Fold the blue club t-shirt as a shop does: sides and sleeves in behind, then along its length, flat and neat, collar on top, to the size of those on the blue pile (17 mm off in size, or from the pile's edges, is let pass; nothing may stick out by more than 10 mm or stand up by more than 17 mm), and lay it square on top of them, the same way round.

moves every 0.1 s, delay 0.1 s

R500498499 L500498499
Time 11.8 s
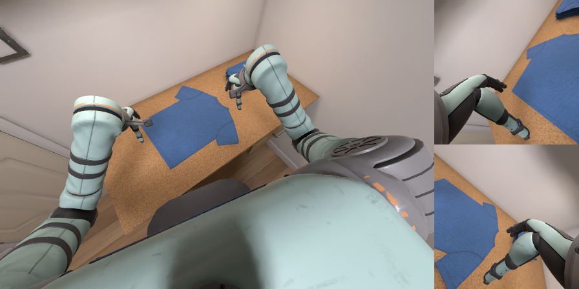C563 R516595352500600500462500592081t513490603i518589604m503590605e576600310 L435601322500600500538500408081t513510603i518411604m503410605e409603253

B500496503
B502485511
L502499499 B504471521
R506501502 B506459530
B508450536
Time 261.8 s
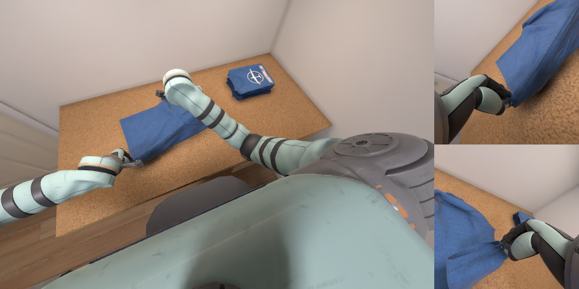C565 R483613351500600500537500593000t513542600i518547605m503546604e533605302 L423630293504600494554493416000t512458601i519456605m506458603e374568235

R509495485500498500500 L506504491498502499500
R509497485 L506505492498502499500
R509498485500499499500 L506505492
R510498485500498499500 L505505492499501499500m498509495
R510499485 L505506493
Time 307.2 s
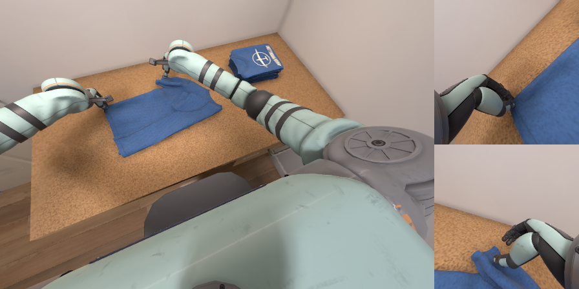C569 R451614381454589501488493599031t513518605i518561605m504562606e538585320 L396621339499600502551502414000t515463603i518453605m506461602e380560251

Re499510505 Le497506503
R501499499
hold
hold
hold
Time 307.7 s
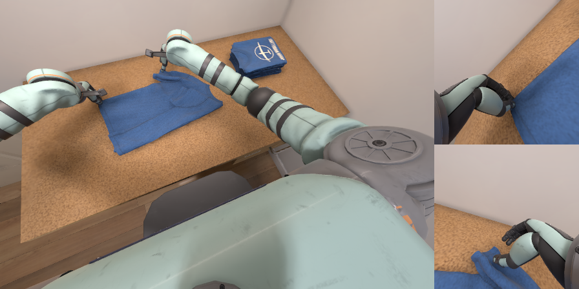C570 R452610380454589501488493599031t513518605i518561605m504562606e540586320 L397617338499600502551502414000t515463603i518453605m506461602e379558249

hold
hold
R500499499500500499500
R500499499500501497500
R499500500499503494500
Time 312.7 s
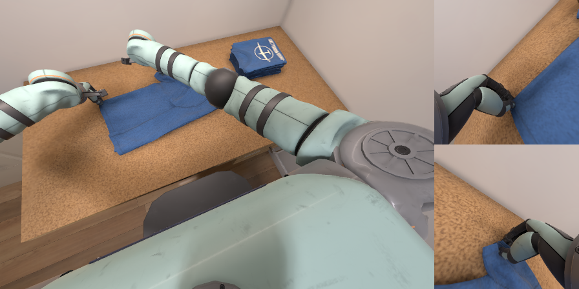C570 R448621382500600500509500600006t513532603i517550605m504551605e508567316 L397617338499600501551502414000t515463603i518453605m506461602e379558250

R503500498t501509497i500492497m500496498
Rt503523489i499483492m500491496
Rt505531482i499478489m500488495
hold
Rt505529482
Rt505529482i500477488m501489495
Rt505530482
R502500499i499476488
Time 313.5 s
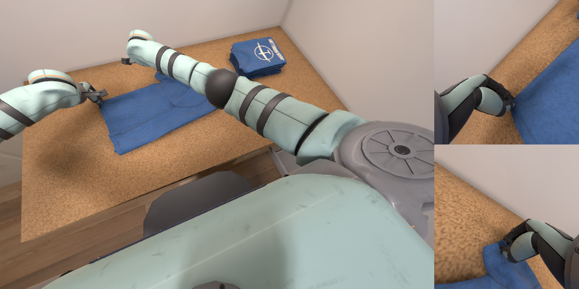C570 R448621382500600500509500600000t513536602i517548604m503548604e509568316 L397617338499600501551502414000t515463603i518453605m506461602e379558250

Rt505530481m501488494
hold
Rt505531481i498476487
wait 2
R503500499
R503499500500500501500
R504496501501499501500m502488494
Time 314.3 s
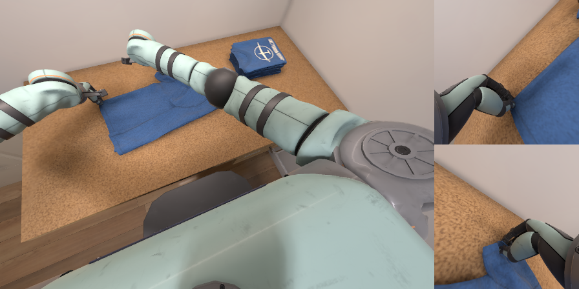C570 R448621382500600500509500600000t513536603i518547605m502547604e508567316 L397617338499600501551502414000t515463603i518453605m506461602e379558250

R505494503501498501500
R505492505502498502500
R505491505503498503500t505530481i498475487
R505491506503498503500
R505492507502497502500t505531480i498475486
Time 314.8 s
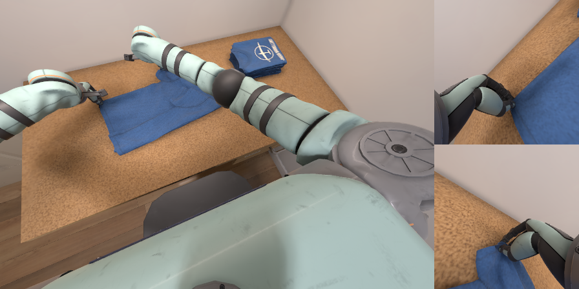C570 R450618385496600504505496600000t513537602i518547605m501543603e513570318 L397617338499600501551502414000t515463603i518453605m506461602e379558250

R505493508502497502500i498474486m503491496
R505494508502498503500
R506494508503498503500
R506495507503498503500m501490495
R505497507502498502500t504532479m500490494
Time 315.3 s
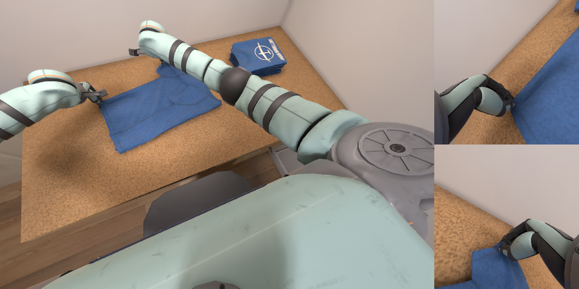C570 R451615390492599508501493600000t514537603i518547605m504544604e517571320 L397617338499600501551502414000t515463603i518453605m506461602e379558250

R504497506502498502500
R504497503
R503498501
hold
hold
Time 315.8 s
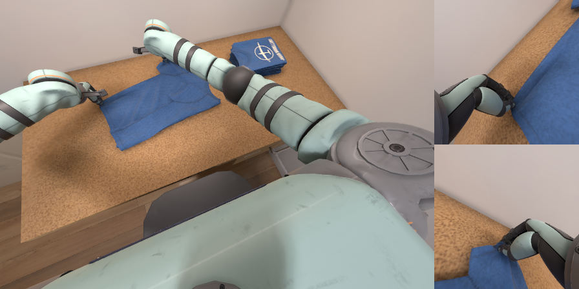C570 R453615393489599510499490599000t515537603i518547606m505544604e519571321 L397617338499600501551502414000t515463603i518453605m506461602e379558250

hold
hold
hold
R503498499
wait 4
R502498498500499500500
R502497498 L501498499
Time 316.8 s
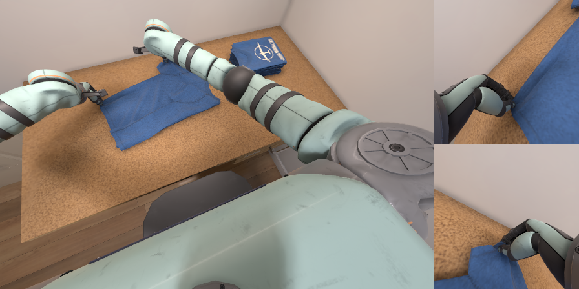C570 R453615393489599510499490599000t515537603i518547606m505544604e520571321 L397617338499600501551502414000t515463603i518453605m506461602e379558250

R503495498500498500500 L501497499
R503493498500497500500
R503491497500497500500 L502497498
R504490496500496499500 L502496498
R504489495500495499500 L502495498
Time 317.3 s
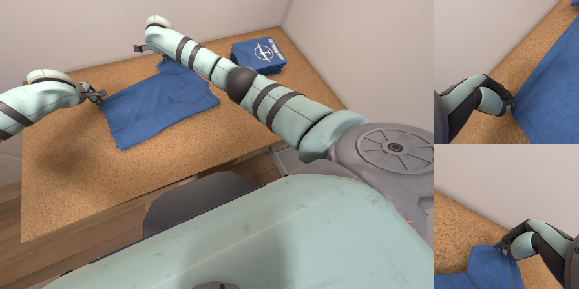C570 R454612392489599509494490599000t515537603i518547606m505544604e522572322 L397617337499600501551502414000t515463603i518453605m506461602e379558249

R504488494499494499500 L502495497499500500500
R505486493499493499500 L502496497499500499500
R507485492500492499500 L502495497
R508485490500491499500 L503495496
R508485488499491499500 L503495496499500500500
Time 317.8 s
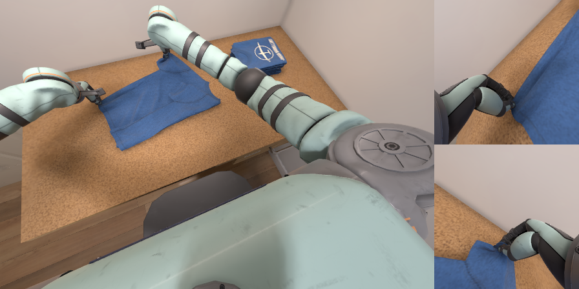C570 R456606389490599508482491598000t515537603i518547606m505544604e528574324 L397615336500600501551501414000t515463603i518453605m506461602e379557249

R508485487499490499500 L503495496
R509486487499490499500 L503495495
R509488485499490498500e515502505 L503495495
R510489485499490498500 L503496495499500499500
R510490485499490499500 L503496495
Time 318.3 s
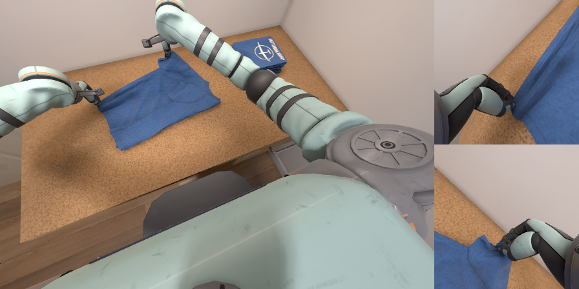C570 R460598381492600505462493592000t515537603i518547606m505544604e537576326 L399613334500600499551499414000t515463603i518453605m506461602e378555248

R510491484499491499500 L503496495
R511493483499491498500 L504497495499500500500
R511495483499490498500 L503497495
R510497484499490499500 L503498495
R510498484499490499500 L503498495
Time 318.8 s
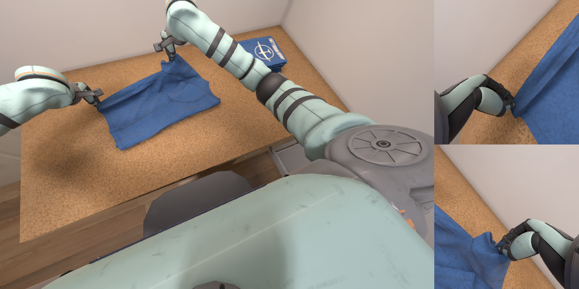C570 R466595372494600503446495584000t515537603i518547606m505544604e545579326 L400612331501600498551498414000t515463603i518453605m506461602e377555247

R511499484499490498500 L503498495499500499500
R510501483499490498500 L503499495
R510503484499490499500 L503499495
R510504485499491499500 L503499495
R510505485499491498500 L503500495499500500500
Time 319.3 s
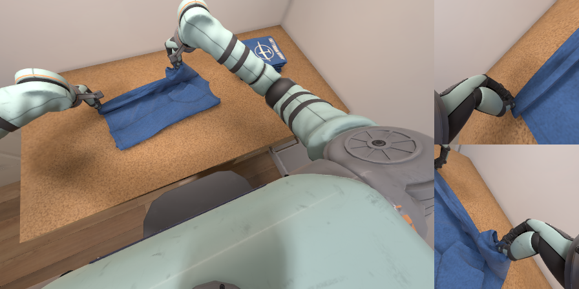C570 R471596364496600501431497572000t515538603i518547606m505544604e553581325 L401612329502600497551497414000t515463603i518453605m506461602e376554246

R509506485499490498500 L503500495
R509508486499490499500 L503500495
R508509487499490499500 L503501495499500499500
R508510488499490498500 L503501495
R507511488499490498500 L502501496
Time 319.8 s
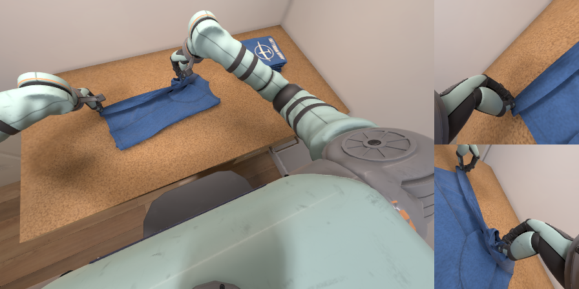C570 R475601356499600499418500558000t515538603i518547606m505544604e560584323 L403613327503600496551495414000t515463603i518453605m506461602e376554245

R506512490499491499500 L502501496
R506513491499491499500 L502501496499500500500
R505512492500491498500 L502501497
R504511493500492498500 L502501497
R504510495499492499500 L501501497
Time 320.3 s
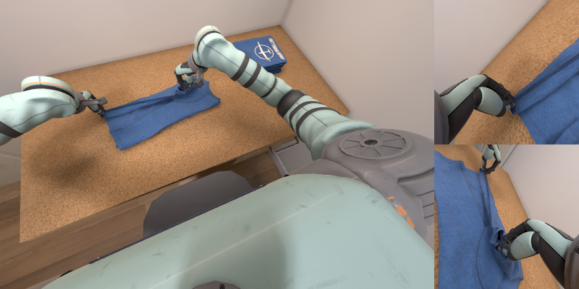C570 R478608352502600499410503544000t515538603i518547606m505544604e564587320 L403615325503600495551494414000t515463603i518453605m506461602e376555244

R503509496499493499500 L501501498500500499500
R502508497500495499500 L501500498
R502506497500496500500 L501500498499500500500
R502505498500496500500 L501500498
R501504499500497500500
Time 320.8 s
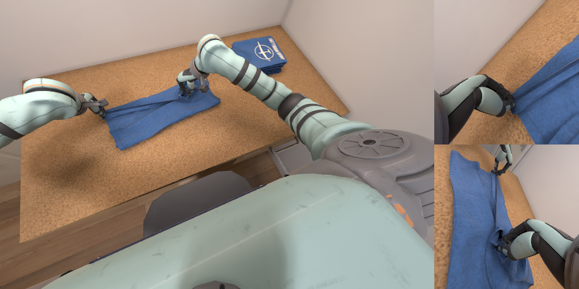C570 R479614350504600498405504532000t516538603i518547606m505544604e565589319 L404616324503600494551493414000t515463603i518453605m506461602e376556244

R501502499500498500500 L501499499
hold
R501499499
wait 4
L500499499
hold
L500498499
hold
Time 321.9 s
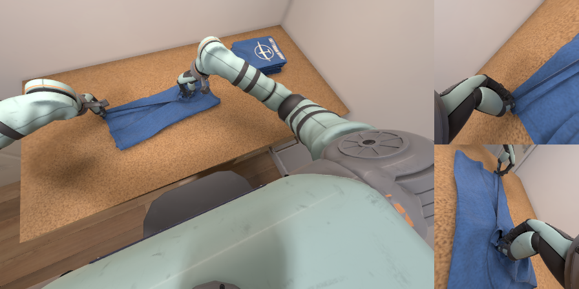C570 R479615349504600498405505530000t516538603i518547606m505544604e566589318 L404616324504600494551493414000t515463603i518453605m506461602e376556244

L500498499
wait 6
R501498500500501500500
R501498500500502501500 L501498499501500500500
R501498500501503501500
R501497501501504502500 L500498499501500501500
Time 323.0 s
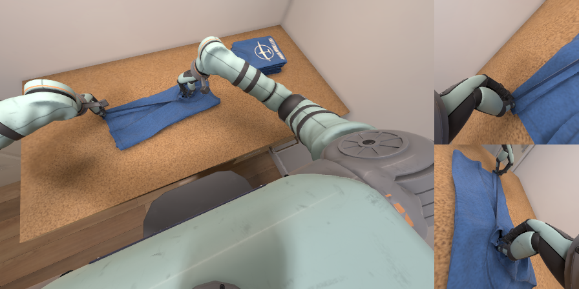C570 R479615350503600498405504532000t516538603i518547606m505544604e566590318 L404616324504600494551493414000t515463603i518453605m506461602e376556244

R501497502501505503500 L500498498
R501497502501506503500 L500498498502500501500
R501497502501507504500 L501497499502500501500
R500497502501509504500 L501497499502500501500
R500497502501510505500 L501497498502500502500
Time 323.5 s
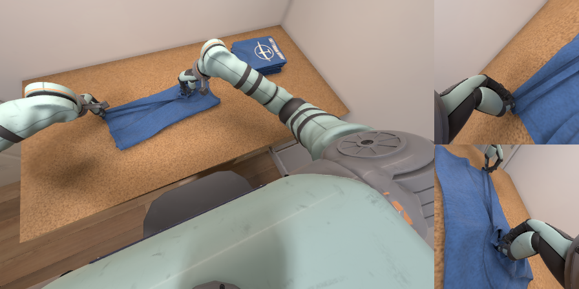C570 R479614351497600500410498543000t516538603i518547606m505544604e567591316 L404616324502600497551497414000t515463603i518453605m506461602e376556243

R501496501502510505500 L500498498502500502500
R501496502502510505500 L500498498502500501500
R501497502502510505500 L501498498502500501500
R500496502502511505500 L501498498502500501500
R500496501501511506500 L501498498502500501500
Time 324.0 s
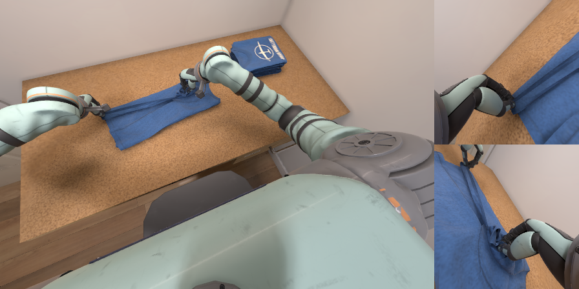C570 R479613353489599504419489558000t516538603i518547606m505544604e568595312 L404615323499600501551501414000t515463603i518453605m506461602e375557242

R500496501501510506500
R500496501502510505500 L501498498501500501500
R500496500502511505500 L501499498502500501500
R499496500502511505500
R499496499502510505500i497473485 L501498498
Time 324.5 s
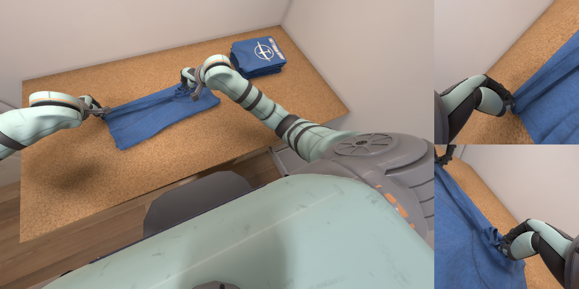C570 R478612354479597510436479574000t516538603i518548606m505544604e567600307 L404616323498600504551505414000t515463603i518453605m506461602e375557241

R499496498502510505500 L501498498501500501500
R499497497502511505500 L501499498
R498497496502511505500 L502499498501500501500
R499497495501511505500
R499498495501511506500 L501499499501500500500
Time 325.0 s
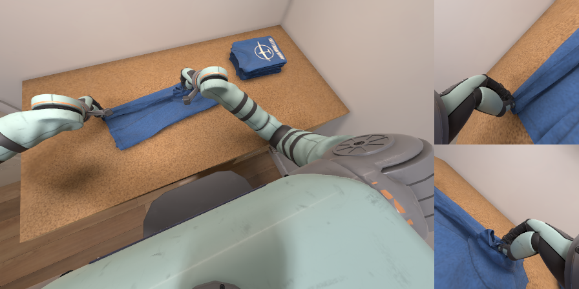C570 R477610353473594518455471585000t516538602i519548606m505544604e562606300 L404615322496600505551507414000t515463603i518453605m506461602e375558240

R499498496502510506500t503531480 L501500499502500500500
R499498495502510505500 L501500498
R499499495502511505500 L501499498501500501500
R499499495502511505500
R500499495502510505500 L501499499
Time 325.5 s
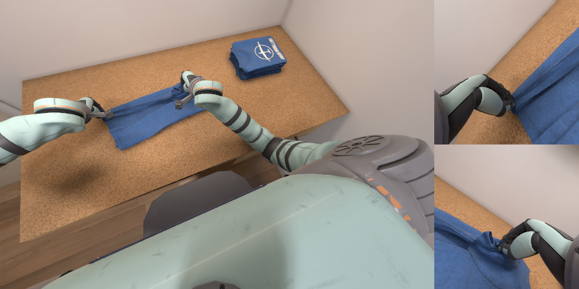C570 R476610351467591527477465591000t516538602i519548606m505544604e557611291 L404616322495600508551509414000t515463603i518453605m506461602e375558240

R500499495502510505500e494503490 L502499499
R500500495501511505500e497501496 L502499498501500501500
R501500495501511505500m500489494e499500499
R501500495502510505500e499501500 L501499499
R501501495502510505500e499500500 L501499499501500500500
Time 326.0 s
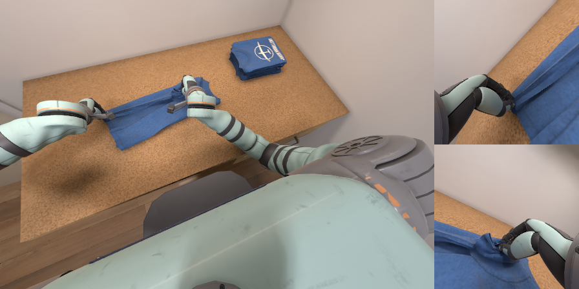C570 R475610349465586536499461592000t515539602i519548606m502542603e554613287 L405617322495599509551510414000t515463603i518453605m506461602e375559240

R502501495501511505500i497471484e498500500
R502500496501511506500e497500500 L502499498501500501500
R502501496502510506500t503531480e496501499
R502501496502510505500e493502495
R502501496501510504500e490502491 L501499499501500500500
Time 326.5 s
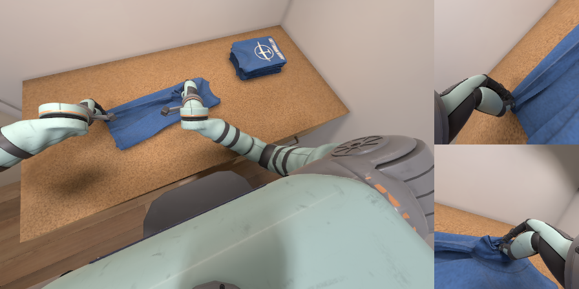C570 R476611347464581546522459589000t515539602i518548606m502541603e553614286 L405617322494599510550512414000t515463603i518453605m506461602e375560239

R501501495501509504500
R501501495501508504500t503531479 L501499498501500501500
R502501497501507504500
R502501498501506503500 L502499499
R502500498501505502500
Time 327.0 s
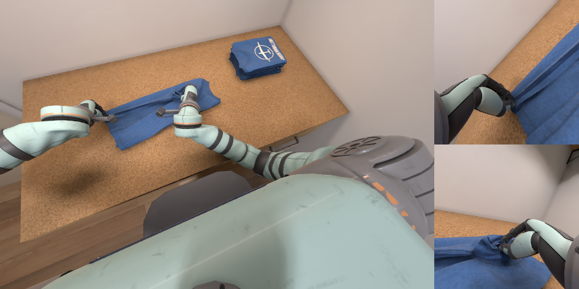C570 R476613346466578553538460583000t515539603i518549606m502541603e549615280 L405617321493599511550513415000t515463603i518453605m506461602e375560239

R502500498501504502500
R501499498
R501499499500501501500
hold
hold
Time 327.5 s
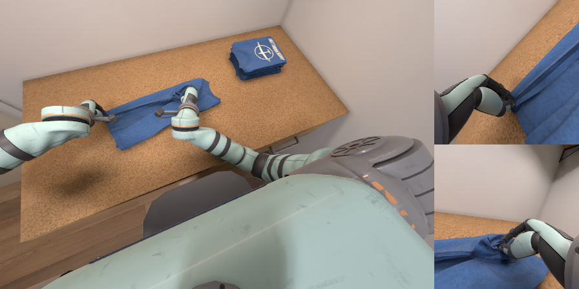C570 R477613346467577555544461581000t515539603i518549606m502542603e547616278 L405617321493599511550513415000t515463603i518453605m506461602e375560239

hold
R501498499
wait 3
R500498500
R500498500500499499500
R501498501500498498500
R502497502500497498500
R502496502500496497500
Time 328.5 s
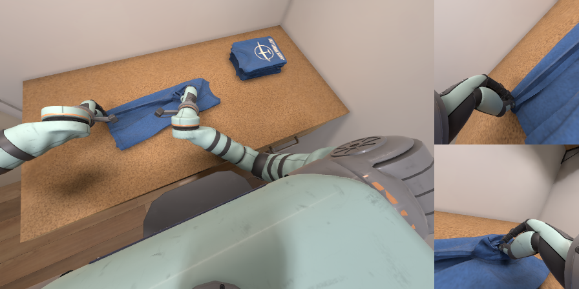C570 R477613346467577554541460582000t515539603i518549606m502542603e547615278 L405617321493599511550513415000t515463603i518453605m506461602e375560239

R501496502500495496500
R501495503499494496500
R502495504499493496500
R502495504500493495500e509496515
R502495504500493495500
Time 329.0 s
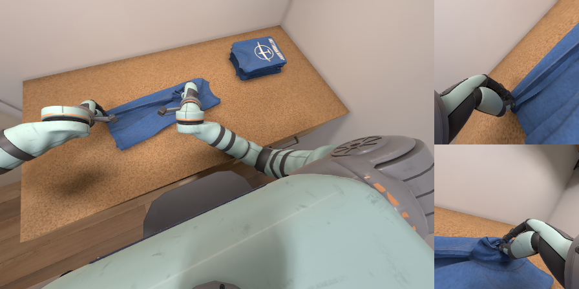C570 R477611348467580550528458586000t515539603i518549606m502542603e550615283 L405617321493599511550513415000t515463603i518453605m506461602e375560239

R502495504500493495500
R502496504500493495500
R501496504499493495500
R501496504499493495500
R502497505500493495500
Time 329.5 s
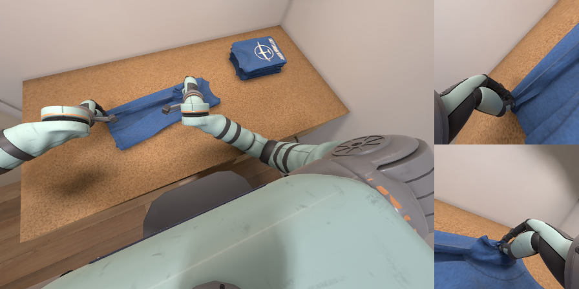C570 R477610350469584545512457589000t515539602i518549607m502541603e554612289 L405617321493599511550513415000t515463603i518453605m506461602e375560239

R502497505500492495500
R502498505499492495500
R502500504499493495500
R502501504500493495500
R502501504500493495500
